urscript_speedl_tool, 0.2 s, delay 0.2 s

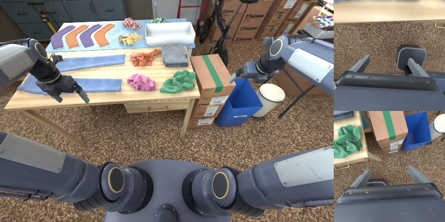R 347 425 434, 1 93 37, 100 0 -3, 110. L -407 455 351, 0 100 0, 100 0 -3, 110. Base. Camera 1438, 0 84 54, 100 0 0

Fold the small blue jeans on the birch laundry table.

speedl(in_tool([0.002, -0.001, 0.002, 0.00, 0.00, 0.00]), a=5) # right
rq_move(0) # right
speedl(in_tool([0.002, -0.001, 0.001, 0.00, 0.00, 0.00]), a=5) # left
rq_move(0) # left
set_base([0.133, 0.114, 0.05])
